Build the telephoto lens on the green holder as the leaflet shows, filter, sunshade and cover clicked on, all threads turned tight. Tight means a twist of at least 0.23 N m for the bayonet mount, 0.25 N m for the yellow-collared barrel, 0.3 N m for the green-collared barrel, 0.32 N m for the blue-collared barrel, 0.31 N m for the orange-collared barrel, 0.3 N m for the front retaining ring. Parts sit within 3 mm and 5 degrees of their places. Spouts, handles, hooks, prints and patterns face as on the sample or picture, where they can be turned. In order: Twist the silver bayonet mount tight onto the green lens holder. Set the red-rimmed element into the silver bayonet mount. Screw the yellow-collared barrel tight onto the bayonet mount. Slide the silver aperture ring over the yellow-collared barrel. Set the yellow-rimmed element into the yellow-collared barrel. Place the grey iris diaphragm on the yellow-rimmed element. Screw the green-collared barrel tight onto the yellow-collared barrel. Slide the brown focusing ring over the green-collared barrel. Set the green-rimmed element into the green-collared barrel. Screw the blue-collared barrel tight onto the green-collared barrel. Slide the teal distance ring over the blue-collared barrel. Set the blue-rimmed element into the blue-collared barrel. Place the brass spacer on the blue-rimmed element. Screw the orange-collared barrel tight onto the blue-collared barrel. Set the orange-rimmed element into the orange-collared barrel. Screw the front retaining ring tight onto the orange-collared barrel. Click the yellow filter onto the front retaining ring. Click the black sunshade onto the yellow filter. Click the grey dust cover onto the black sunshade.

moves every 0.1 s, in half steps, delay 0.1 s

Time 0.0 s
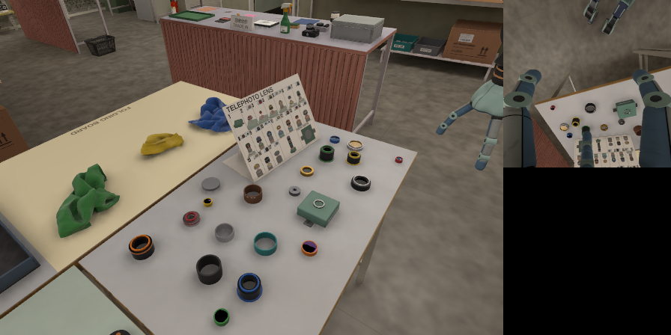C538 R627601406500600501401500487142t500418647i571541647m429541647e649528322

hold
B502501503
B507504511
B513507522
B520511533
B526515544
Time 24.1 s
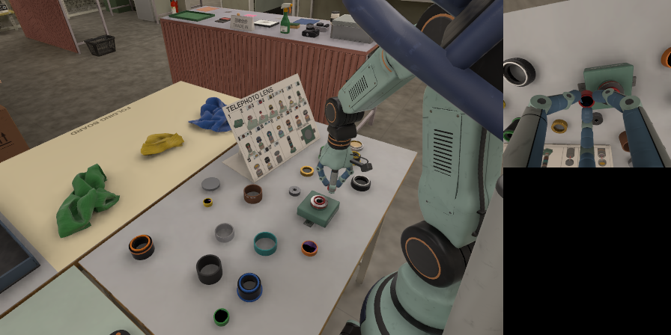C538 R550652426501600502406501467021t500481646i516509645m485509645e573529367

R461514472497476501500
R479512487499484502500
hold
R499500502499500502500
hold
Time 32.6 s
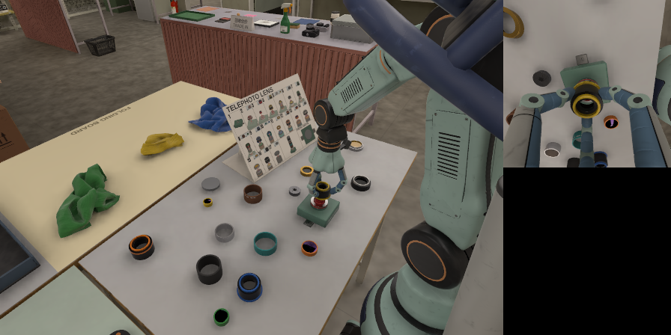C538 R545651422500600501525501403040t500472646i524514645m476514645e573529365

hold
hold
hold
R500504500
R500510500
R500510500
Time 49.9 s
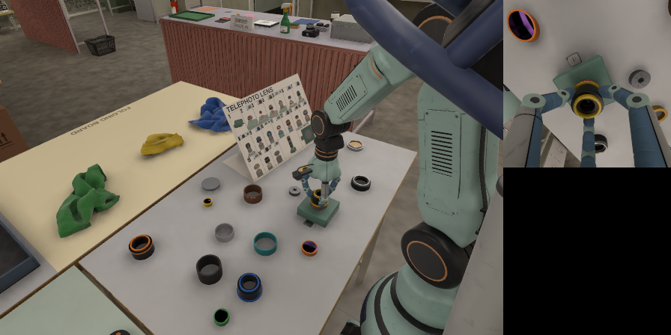C538 R545656422500600500522500598040t500472646i527511646m479517646e571530368

R500500500500470500500i472492488m517481489
Ri470497487m513476489
hold
Ri477490489m523483488
hold
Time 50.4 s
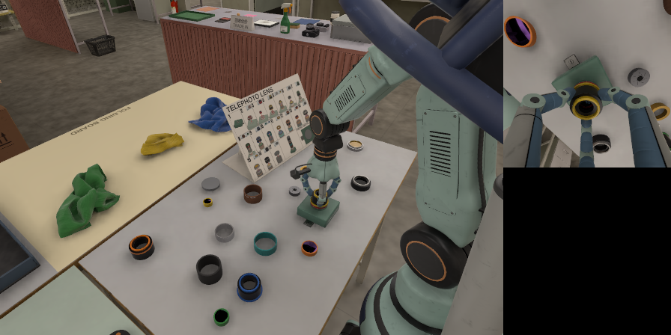C538 R544656422500600501509499600040t500472646i522514646m474514646e571530369

R504500499500502500500
R504500499500512500500
R504500499500520500500
R504500499500522500500
R504500499500522500500
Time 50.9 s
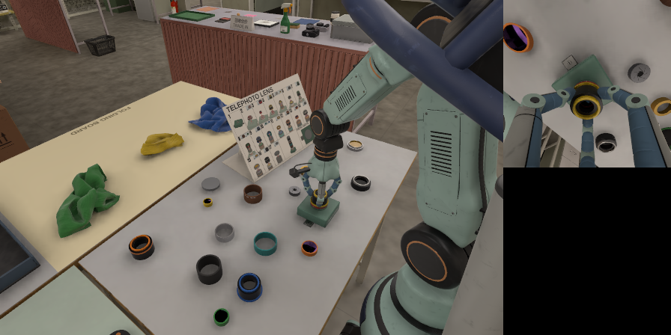C538 R544656422500600501521499598040t500472646i524511646m476516646e571530368

R503500499500524500500i474493488m519480488
R503500499500522500500
R502500501500516500500i471496488m516477488
R500500500500512500500m514475489
R500500500500498500500i469498488
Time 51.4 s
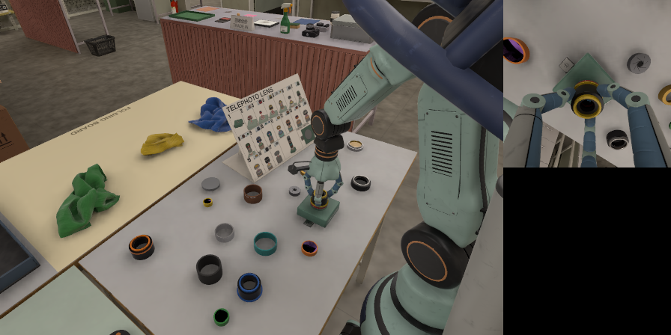C538 R545656422500600501534499594040t500472646i527509646m479518646e571530368

Ri469499487m513474488
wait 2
Rt501520492i469499487m514473488
Rt500512495i481496493m511485493
Rt500502499i497500499m502497499
Rt500498500i501501500m499501500
R500500500500502500500t500497500i503503500m497502500
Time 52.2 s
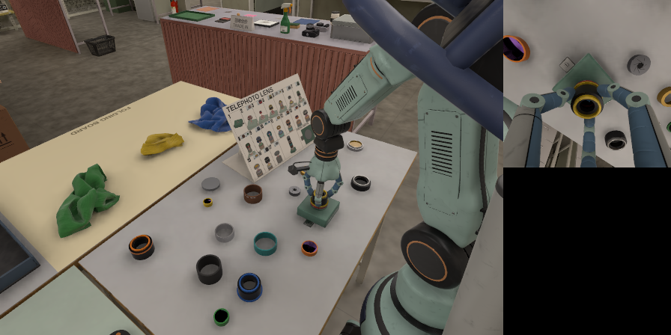C538 R545656422500600501532499595043t500471646i528510646m477518646e571530368

Rt500493500i506506500m493503500
R500500500500500500500t500491500i506508500m490502500
R500490500t500491500i506507500m490502500
R500468500500502500500i504505500
R494452498500500500500i502503500m496500500
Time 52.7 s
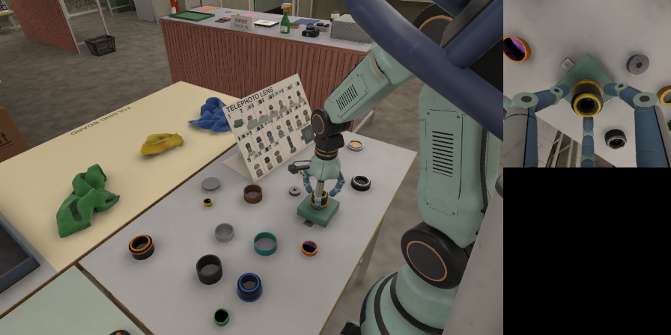C538 R544654422500600501532499595062t500460646i534518646m467521646e571530368

R477456492500494500500
R454468486500488500500
R427484479500484500500
R408498473498482499500
R401506468498482499500
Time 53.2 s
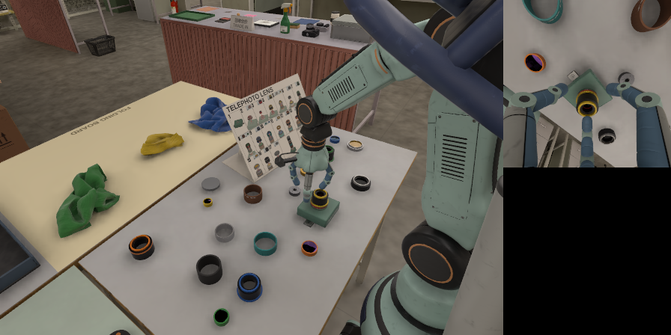C538 R532646418500600501523499597066t500459646i535520646m465521646e573529362

R398508469499482502500
R398512469499482502500
R400516470499482502500
R399522467499482502500
R403524469499484502500
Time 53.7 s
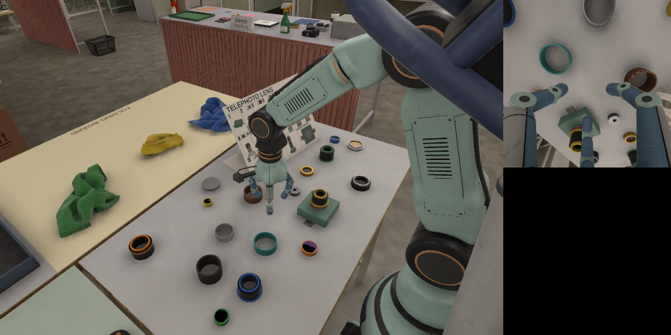C538 R502649409501600501504499600066t500459646i536520646m465521646e558534369

R402526471499482502500
R404530471499482502500
R412532472499482502500
R429532478499484502500
R450532485499484502500
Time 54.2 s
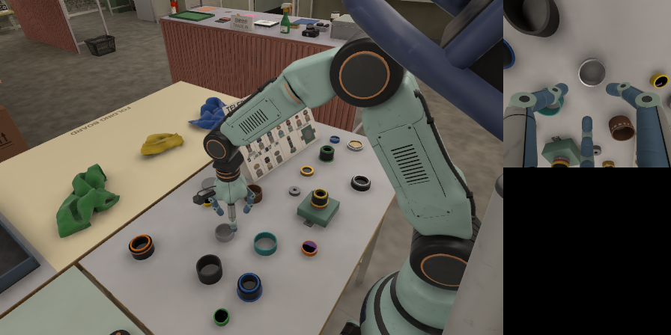C538 R478657401501600501488499599066t500459646i536520646m465521646e541543372

R469528491499484502500
R488514498
hold
R502500501
hold
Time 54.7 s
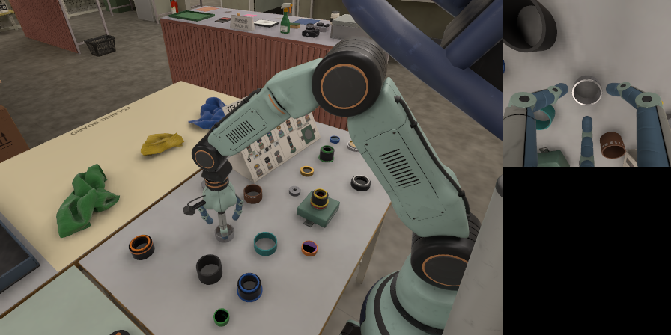C538 R474661400500600501481499598066t500459646i536520646m465521646e538545373

R500506500
R500520500
R500530500
R500530500
R500524500
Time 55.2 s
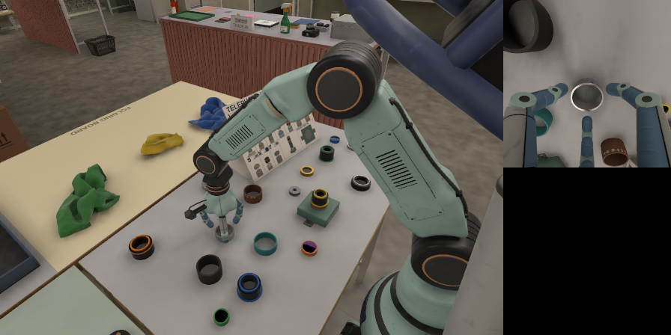C538 R474666400500600500481500598066t500459646i536520646m465521646e535548374

R500516500
R500510500
hold
Rt500509500i492496500m508496500
Rt500503500i496498500m503498500
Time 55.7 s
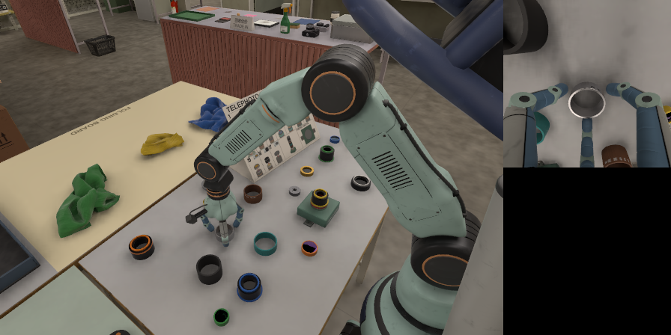C538 R473669400500600500481500598066t500459646i535520646m465520646e534549374

Ri498499500m501499500
Rt500505500i496498500m503498500
Rt500505500
R500500500500502500500
hold
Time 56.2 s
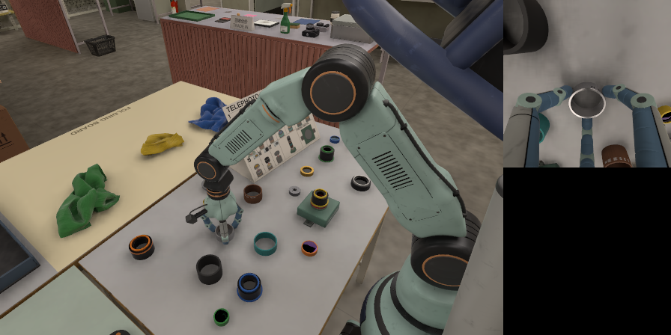C538 R473669400500600500482499598052t500467647i529517647m470517646e534549374

Rt500508498i491494497m509495498
Rt500514495i483490493m516491494
R506492502500498500500t500516494i480488491m519489492
R518470504500494500500t500515495i481489492
R538450511500490500500
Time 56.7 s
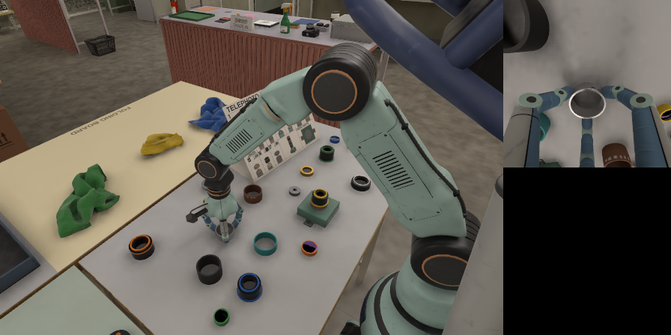C538 R475666400500600501480499598049t500469646i528516646m471517646e536547374

R563440520500486500500
R582440526500484500500
R590444527500486500500
R594450528500486500500
R597456531501484498500
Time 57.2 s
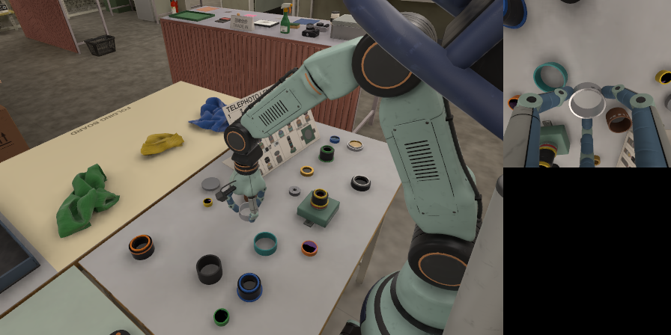C538 R494652406499600501468499595049t500469646i528516646m471517646e552537371

R597462531499484497500
R598470529499486497500
R602480531501486498500
R603488533501484498500
R603496533501484498500
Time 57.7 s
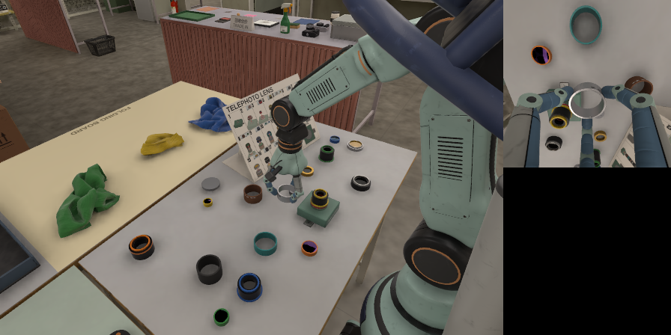C538 R525643416499600500453499588049t500469646i528516646m471517646e572529363

R597504531501486498500
R582512526501486498500
R561520519501484498500
R536520512501488498500
R515512505501494498500
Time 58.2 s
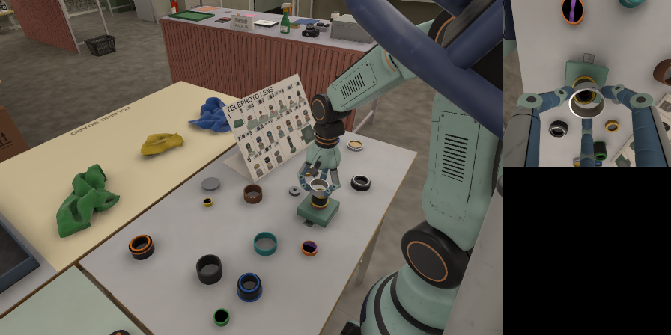C538 R544646422499600500442499581049t500469646i528516646m471517646e575528362

hold
R500500500501500498500
hold
hold
R500502500
R500506500
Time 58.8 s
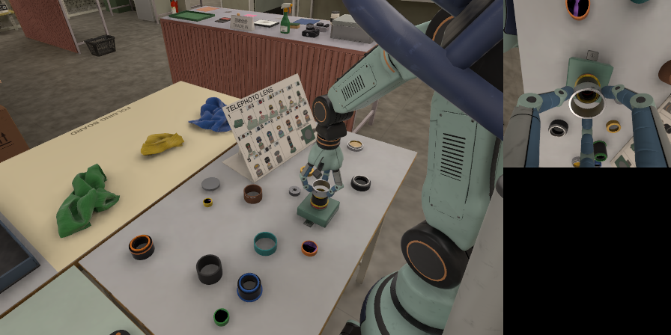C538 R545647422500600501441499581049t500469646i528516646m471517646e575528362

R500508500
R500510500
R500510500
R500510500
R500510500
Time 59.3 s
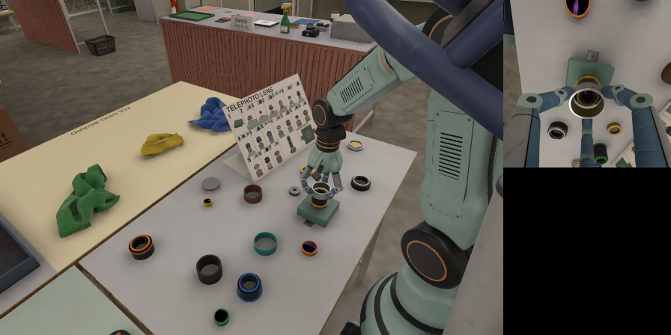C538 R545649422500600501441499581049t500469646i528516646m471517646e574529364

R500510500
R500510500
R500510500
R500510500
R500510500
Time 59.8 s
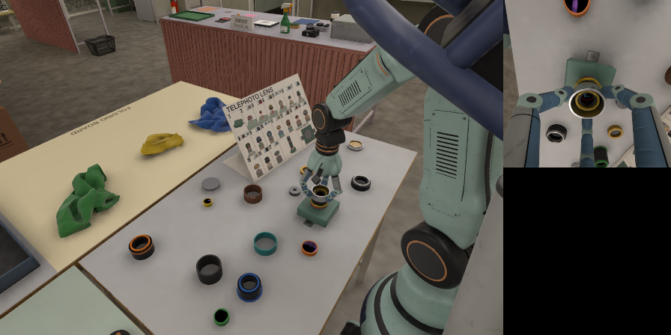C538 R545652422500600501441499581049t500469646i528516646m471517646e573529366

R500508500
R500508500
R500510500
R500510500
R500510500
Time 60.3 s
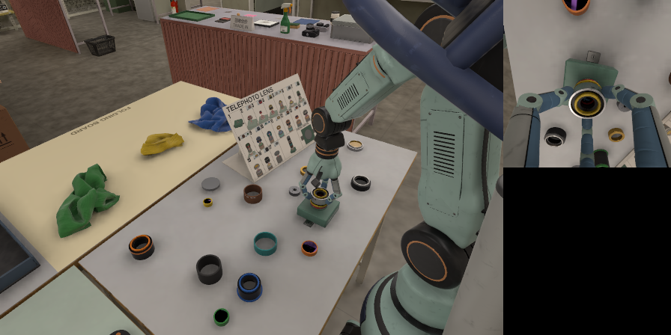C538 R545655422500600501441499581049t500469646i528516646m471517646e572530368

R500510500
R500508500
R500500500
hold
hold
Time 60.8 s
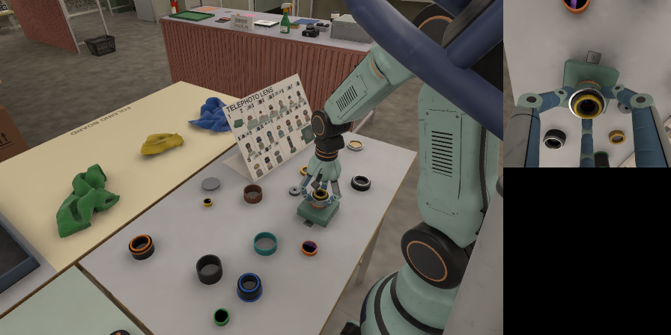C538 R545656422500600501441499581049t500469646i528516646m471516646e571530368

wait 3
Rt500512496i484492494m516492494
R500500500500498500500t500505498i493496498m507496498
Rt500499500i501500500m499500500
Rt500497500i502501500m498501500
Rt500496500i504502500m496502500
R500496500t500492500i506504500m493504500
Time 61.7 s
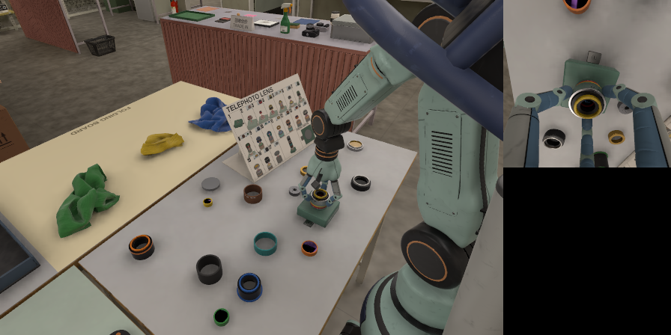C538 R545656422500600501441499580055t500465646i531517646m469518646e571530368

R500476500m495503500
R496454501
R480454502500494500500m499501501
R458466505500488500500t500505501i495497501m504498501
R429480509500484500500t500511501i490494501m510494501
